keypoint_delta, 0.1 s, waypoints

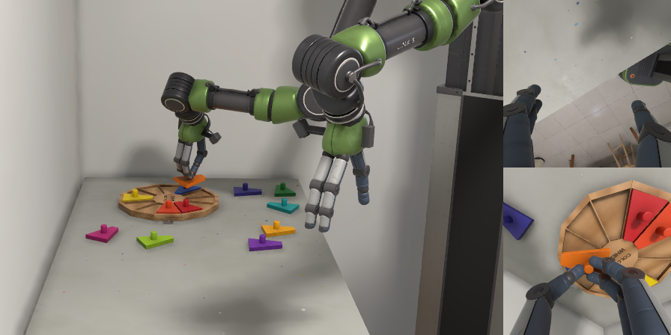R -136 601 2044, -8 99 11, -57 5 -82, 3, tips 0 -12 145, 12 11 147, -12 5 145. L 150 404 1202, 0 100 0, 56 0 83, 126, tips 0 75 145, 12 -74 147, -12 -74 147. Base. Camera 680, 1 28 96, 100 -3 0

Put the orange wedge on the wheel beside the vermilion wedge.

R458500441483501487496499490t500504499i500494498m500499500 L500500500499500500499500500 B500500500
